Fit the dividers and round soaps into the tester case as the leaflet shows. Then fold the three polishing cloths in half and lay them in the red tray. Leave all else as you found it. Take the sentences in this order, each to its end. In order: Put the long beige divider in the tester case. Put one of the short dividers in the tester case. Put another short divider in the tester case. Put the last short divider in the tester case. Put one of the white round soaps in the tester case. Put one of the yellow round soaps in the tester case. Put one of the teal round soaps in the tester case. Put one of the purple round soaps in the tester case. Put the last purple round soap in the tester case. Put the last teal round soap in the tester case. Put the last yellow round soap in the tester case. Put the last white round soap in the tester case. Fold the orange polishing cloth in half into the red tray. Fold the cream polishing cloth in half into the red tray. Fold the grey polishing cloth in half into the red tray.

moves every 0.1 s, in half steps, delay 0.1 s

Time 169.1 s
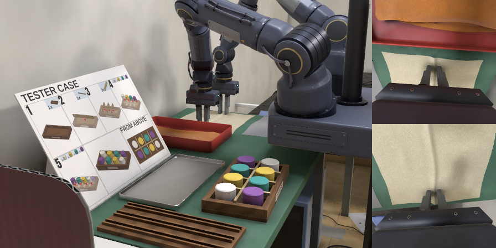C516 R535618680500600500411500546016e567491660 L514618638500600500411500545015e508511577

hold
hold
hold
R502502498500500500495 L502502496500500500495
R502502498500500500495 L502502496500500500495
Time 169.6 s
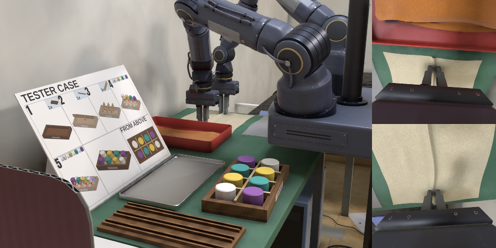C516 R535618680500600500411500546010e567491660 L514618638501600500411501545010e507511577

hold
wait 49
R502500498 L502498496
R502496498 L502496496
R502492498 L500492498
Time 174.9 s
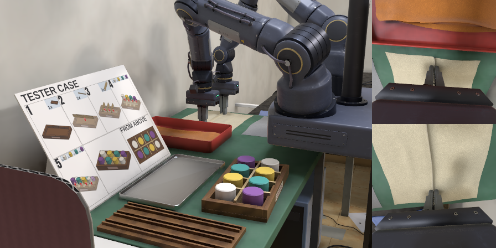C516 R535618680500600500411500546002e567491660 L514618638501600500411501545002e507511577

R502488498 L500486498
R502484498 L500484498
R502480498 L500482498
R500480498 L500482498
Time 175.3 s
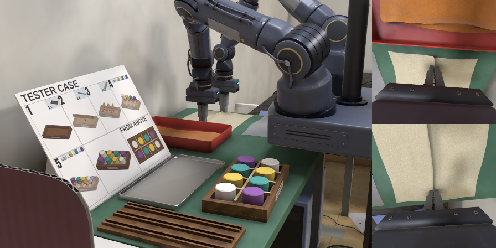C516 R536616680500600500411500546002e568489659 L514616638501600500411501545002e508509576

R500482498 L500482498
R500486498 L500486498
R502490500 L500490498
R502494500 L502494498
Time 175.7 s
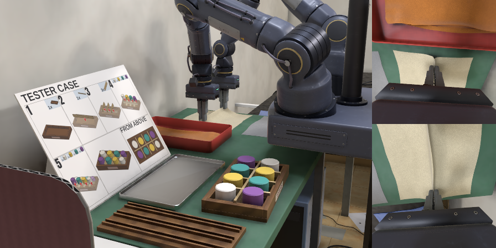C516 R536612679500600500411500546002e570486658 L514613638501600500411501545002e508507575

hold
R500498498 L500498498
hold
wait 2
R502486498 L502486498
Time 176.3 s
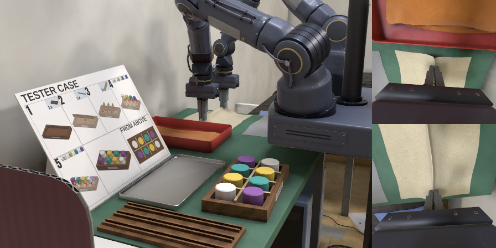C516 R536612680500600500411500546002e570486658 L514612638501600500411501545002e508507575

R502474498 L502474498
R500466498 L502466498
R500462498 L500462498
R502458498 L500460498
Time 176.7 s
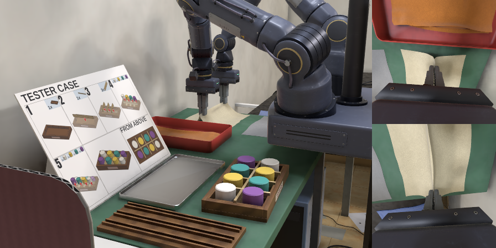C516 R535606680500600500411500546002e572483657 L514606638501600500411501545002e508504574

R502458498 L500458498
R502456498 L500454498
R500454498 L500454498e500484486
R500454498 L500456498
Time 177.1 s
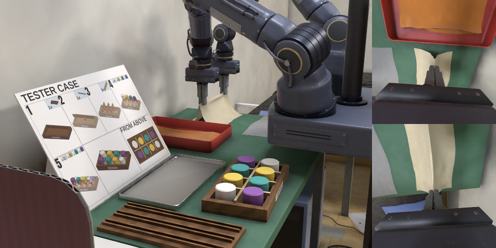C516 R536597680500600500411500546002e577477654 L514597638501600500411501545002e510499571

R500454500 L500454498
R502456498 L502456498
R502458498 L500458498
R500462498 L500462498
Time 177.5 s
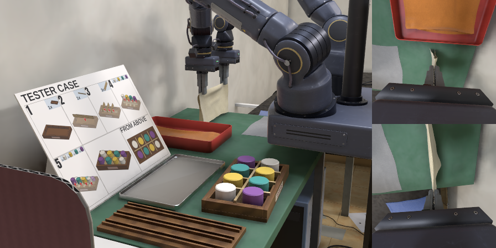C516 R536587680500600500411500546002e582472652 L514587638501600500411501545002e510494568

R498466498e518490500 L500466496
R498468496500498500500e516490500 L501468492500498500500
R495468495500494500500 L501468490500494502500
R491470491500492500500 L502472486500492502500
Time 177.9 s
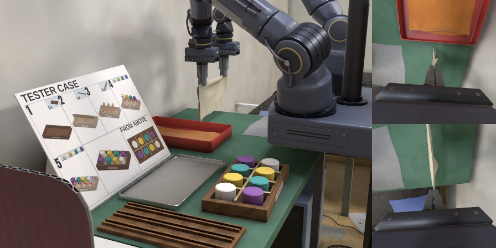C516 R535580679500600499411500545002e586469651 L514580637501600500410500544002e512491565

R489474489500492500500 L500476482500492500500
R485480488502490500500 L500480480500490500500
R482486486502488502500 L501486478500488500500
R478492481500486502500 L501492472500486500500
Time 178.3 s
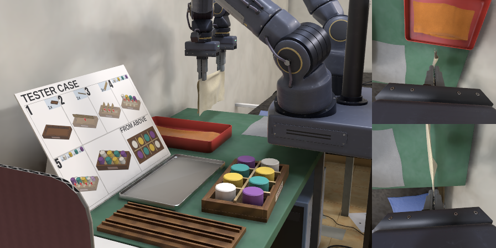C516 R532575677499600500408499538002e587468649 L514575634500600500407500537002e513486562

R475494477500482502500 L500494468502482502500
R467496472502478502500 L500496462502478502500
R462496467502476504500 L503496456502476502500
R454496460502472504500 L502496450502472502500
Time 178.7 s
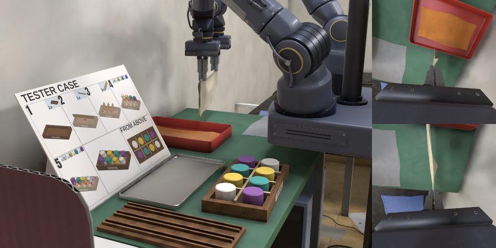C516 R525574672498600500403498524002e585468648 L514574626499600501403499523002e514482556

R451496454501468506500 L500496446502468502500
R447496451501466506500 L502498446502468504500e511478461
R444498447499464506500 L502498446502466504500
R444498445499466506500 L502498448502464504500
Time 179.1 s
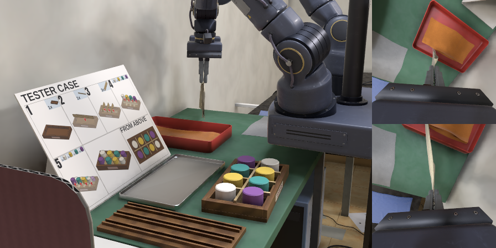C516 R514574662494600500400494500002e581470646 L514574615496600502400496500002e517476547

R446498443499466506500 L502496450502464504500
R446498443499466508500 L503496454502468504500
R450498446499468508500 L501498458500470504500
R454498448499470506500 L500500462500470504500
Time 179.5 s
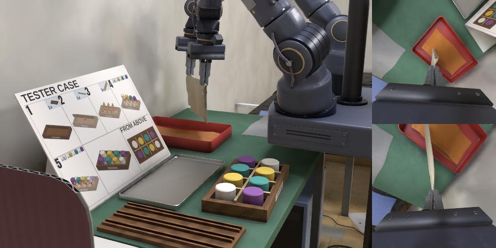C516 R501574650489599497404489474002e575474644 L514574605492600502404493473002e522470540

R456498448497472506500 L500500464499472506500
R458498447497472506500 L502500466499472506500
R460500447497472506500 L502500468500472504500
R462502449497472506500 L500500470500474504500
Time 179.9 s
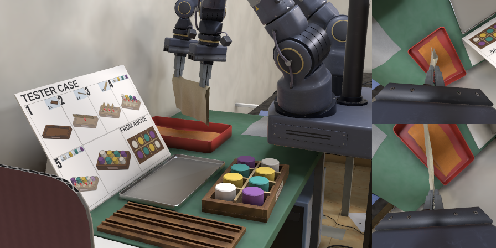C516 R491574638487599493413485454002e569477642 L514574597488599500412489453002e526467536

R462502449497474506500 L499500472499474506500
R464500449497474506500 L499502474499474506500
R466500450495476505500 L499502476500476504500
R467502452495476505500 L497502477498476504500
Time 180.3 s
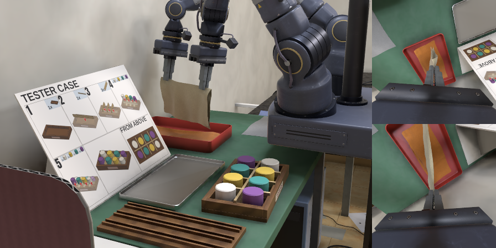C516 R483574627485598488424481438002e563482639 L513574591485599497424486437002e529465534

R469502454497478506500 L497502477498476504500
R471502454495478505500 L498502480498478504500
R473502455496478504500 L498502482498480504500
R475502457496480504500 L496502481497480506500
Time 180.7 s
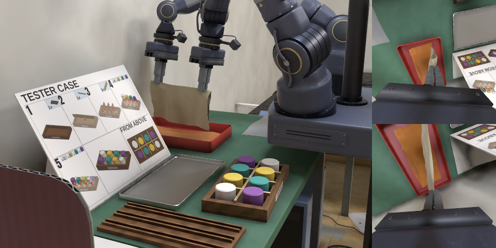C516 R475575617485597482437476426002e558488637 L512575586483598493436483425002e531464534

R479502459498482504500 L496502483498482504500
R480502463498484504500 L498502486500484504500
R482502466496484504500 L497502488500484504500
R485500470496486504500 L497502490498486502500
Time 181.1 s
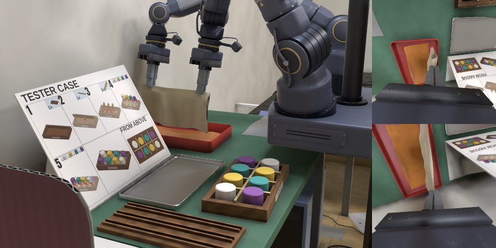C516 R470576608486596477448473419002e553493634 L510576583481598489448481417002e531464534

R485500472498488504500 L497502490498488502500
R489502475498488502500 L499502490498488502500
R491500477498490502500 L501500492498490502500
R495500487498494502500 L500500496
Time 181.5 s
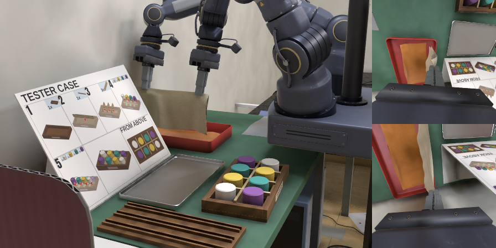C516 R467576602487596474456471415002e549498632 L509577581481597486456479413002e531464535

hold
hold
R502498500
hold
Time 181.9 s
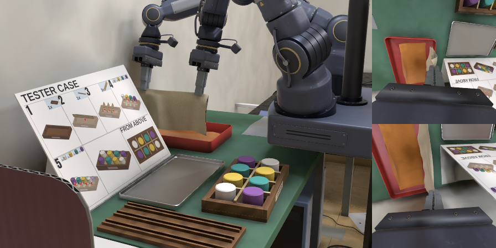C516 R466576601487595473458470414002e549499631 L509577580481597485457478412002e531464535

hold
hold
hold
hold
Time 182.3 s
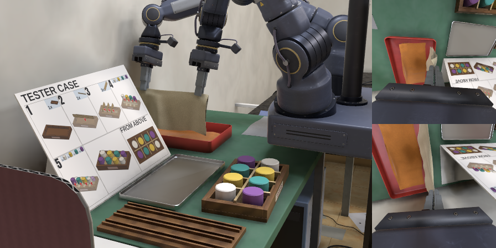C516 R466576601487595473458470414002e549499631 L509577580481597485457478412002e531464535

hold
hold
hold
hold
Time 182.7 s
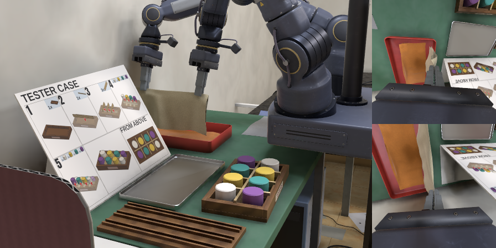C516 R466576601487595473458470414002e549499631 L509577580481597485457478412002e531464535

hold
hold
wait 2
R502500500 L504500500
R502510500 L502510500
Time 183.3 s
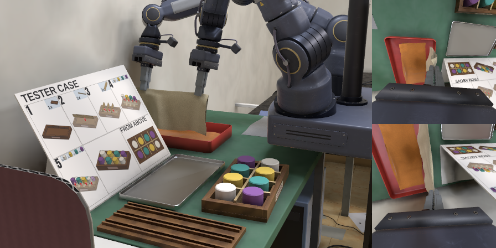C516 R466576601487595473458470414002e549499631 L509577580481597485457478412002e531464535

R502522498 L502522498
R500528500 L502528498
R500526500 L502528500
R502524500 L504526500
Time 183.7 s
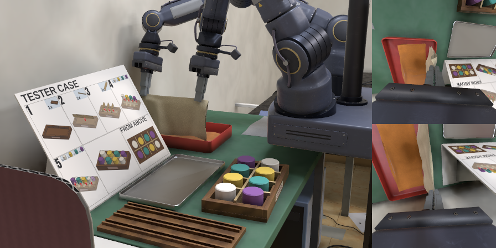C516 R466582601487595473458470414002e548501631 L509582580481597485457478412002e529465538

R504526502 L506524501
R505524507 L505522505
R507520509 L507522509
R509518513 L509520513
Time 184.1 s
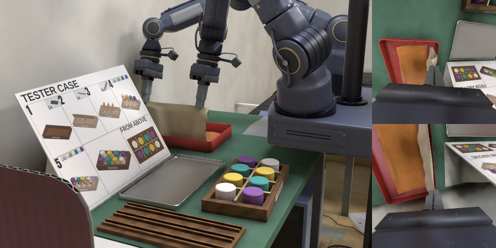C516 R467587602487595473458470414002e547503632 L509588581481597485457478412002e527467543

R510518517 L510518517e487514523
R512518522 L512518522e487516527
R511520523 L514520522e490516531
R513522526 L515522524e492516535
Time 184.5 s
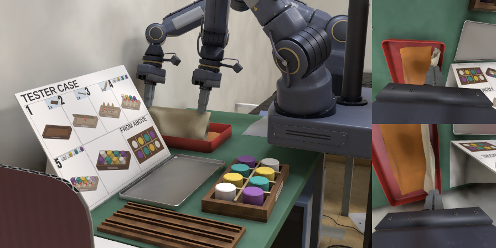C516 R468592606487595473458470414002e547504634 L511592585481597485457478412002e525470548

R515524526 L515524526e492518537
R515524526 L515526526
R515526526 L515526526
R515526526 L515524526
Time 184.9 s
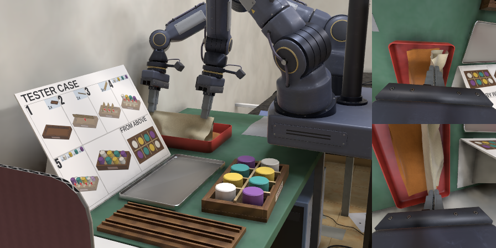C516 R471598611487595473458470414002e548505638 L514598591481597485457478412002e523474557

R515524526 L515524526
R515524526 L515526526
R513524526 L515524526
R513524524 L515524524
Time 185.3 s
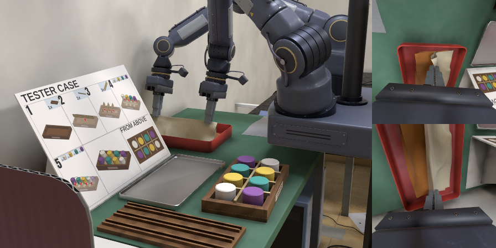C516 R474603617487595473458470414002e548506643 L517604597481597485457478412002e523479565

R513524524e501516522 L514524522
R514522522e502516520 L514522522
R512520522e502514516 L512518522
R510516517e500512514 L512516518
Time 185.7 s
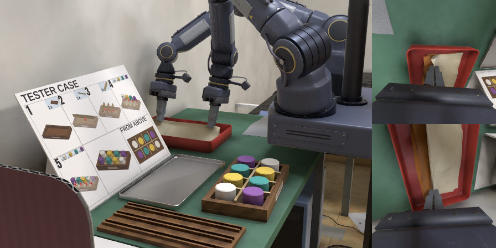C516 R477609622487595473458470414002e549509647 L519609602481597485457478412002e524483572

R510514515 L510516515
R509514513 L509514513
R507512511 L507510511
R505506507 L505506507
